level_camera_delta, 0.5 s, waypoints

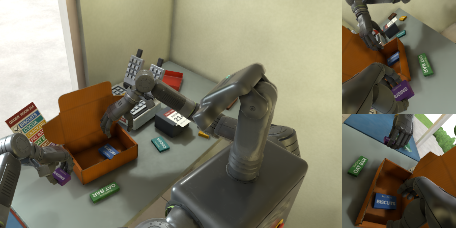R -137 747 805, -1 100 0, -90 0 -43, 64, tips 15 7 124, 21 86 125, 4 86 125, -13 87 122, -28 88 109. L -290 755 589, 0 100 0, -59 0 -81, 32, tips 15 -21 124, 21 -69 126, 4 -69 126, -13 -68 122, -28 -64 109. Base. Camera 870, 5 63 78, 100 -8 0

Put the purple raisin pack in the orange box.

R642510568499489499499t499500500i500500500r500500500l500500500 L558503645500500500485t501485496i500509498m500504499r500501499l500500500 B500500500
